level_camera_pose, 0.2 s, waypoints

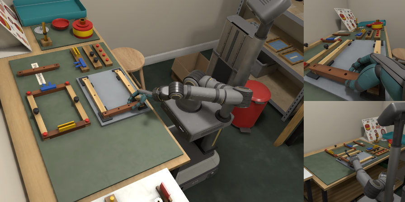R 29 936 885, -63 64 -44, -51 7 85, 19, tips 12 24 105, 20 56 105, 5 55 105. Base. Camera 985, 9 71 70, 99 -13 0
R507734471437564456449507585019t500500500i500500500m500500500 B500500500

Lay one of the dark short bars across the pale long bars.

R507735472434564460448501586005t501513497i499495498m500492497 B500499500
